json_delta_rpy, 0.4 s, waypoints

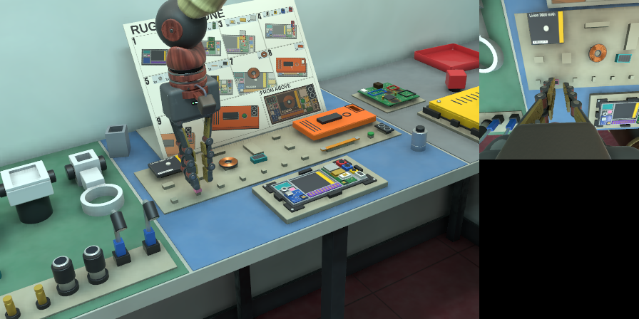R 459 565 47, -1 -1 -100, 11 -99 1, 18. Camera -375 778 545, 83 -29 -48, -36 -93 -6

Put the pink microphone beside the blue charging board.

{"arm": {"position": {"x": 4.2, "y": 6.6, "z": -4.0}, "rotation": {"roll": 0.3, "pitch": -0.3, "yaw": 0.5}}}
